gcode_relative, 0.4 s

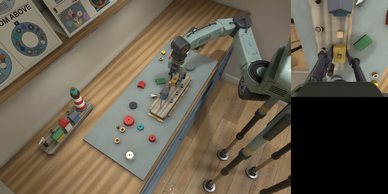R 595 14 71, 0 -1 -100, 100 0 0, 41. Base. Camera 320 730 977, 32 -48 -82, -84 -54 -1

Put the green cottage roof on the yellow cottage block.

G91 G1 X0.0 Y0.0 Z12.9 A0.0 B0.0 C-0.5 S41.0
